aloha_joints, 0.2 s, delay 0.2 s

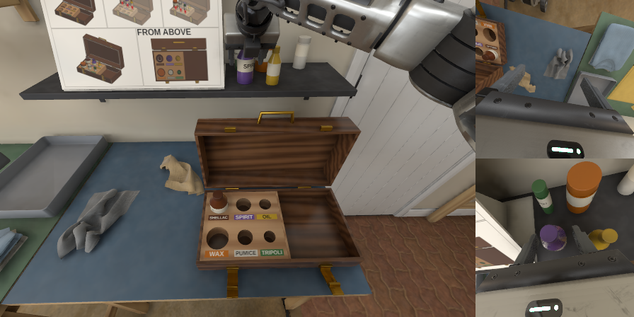R joints 100 11 -83 67 -117 76 53, 648 -22 399, 67 6 -74, 8 -100 0, 66. L joints 168 87 -136 119 109 -115 37, 291 385 382, 0 0 -100, -3 100 0, 110. Torso joints 482. Base. Head 0 45. Camera 121 0 558, 71 0 -71, 0 -100 0
[2.928, 1.521, -2.379, 2.083, 1.910, -2.013, 0.640, 1.00, 1.753, 0.191, -1.451, 1.166, -2.041, 1.322, 0.927, 0.60, 0.482, 0.000, 0.000, 0.000, 0.001, 0.787]

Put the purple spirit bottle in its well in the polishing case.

[2.928, 1.521, -2.379, 2.083, 1.910, -2.013, 0.640, 1.00, 1.755, 0.192, -1.450, 1.168, -2.040, 1.324, 0.928, 0.51, 0.482, 0.000, 0.000, 0.000, 0.001, 0.785]
